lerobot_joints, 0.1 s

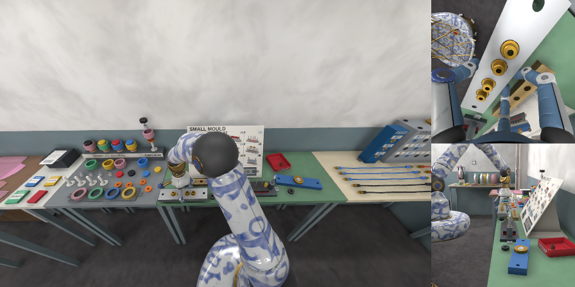R joints -34 33 0 103 0 45 38, 448 257 36, -1 0 -100, 100 -8 -1, 50, tips 0 -51 146, 17 16 143, -18 16 143. Torso joints 468. Base. Camera 25 142 701, 76 -9 -65, -11 -99 0
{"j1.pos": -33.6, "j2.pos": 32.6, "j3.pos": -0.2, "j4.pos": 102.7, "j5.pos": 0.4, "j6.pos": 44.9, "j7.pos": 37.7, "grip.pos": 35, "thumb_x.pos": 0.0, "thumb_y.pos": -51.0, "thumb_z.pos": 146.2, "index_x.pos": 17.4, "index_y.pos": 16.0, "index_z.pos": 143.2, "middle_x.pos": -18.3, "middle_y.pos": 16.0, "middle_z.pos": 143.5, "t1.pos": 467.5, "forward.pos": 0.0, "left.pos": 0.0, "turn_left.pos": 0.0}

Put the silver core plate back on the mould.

{"j1.pos": -31.7, "j2.pos": 27.0, "j3.pos": -0.3, "j4.pos": 102.9, "j5.pos": 0.5, "j6.pos": 50.5, "j7.pos": 35.7, "grip.pos": 24, "thumb_x.pos": 0.0, "thumb_y.pos": -8.0, "thumb_z.pos": 132.3, "index_x.pos": 10.0, "index_y.pos": -12.4, "index_z.pos": 132.0, "middle_x.pos": -10.0, "middle_y.pos": -12.4, "middle_z.pos": 132.1, "t1.pos": 467.9, "forward.pos": 0.1, "left.pos": 0.0, "turn_left.pos": 0.0}
